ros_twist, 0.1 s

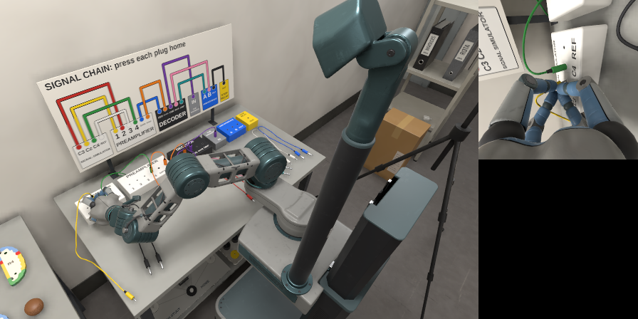R 632 429 75, 91 6 -42, -30 78 -55, 7, tips 0 -16 155, 9 0 153, 0 10 153, -12 0 154. Base. Camera -173 575 965, 48 -54 -70, -71 -70 6

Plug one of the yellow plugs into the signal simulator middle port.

twist: {linear: {x: 0.000, y: 0.000, z: 0.000}, angular: {x: 0.00, y: 0.00, z: 0.00}}
gripper: {position: 0.000}
thumb: {thumb_x: 0.000, thumb_y: 0.030, thumb_z: -0.020}
index: {index_x: -0.039, index_y: 0.000, index_z: -0.035}
middle: {middle_x: 0.000, middle_y: -0.040, middle_z: -0.035}
ring: {ring_x: 0.038, ring_y: 0.000, ring_z: -0.035}
cmd_vel: {linear: {x: 0.000, y: 0.000}, angular: {z: 0.00}}
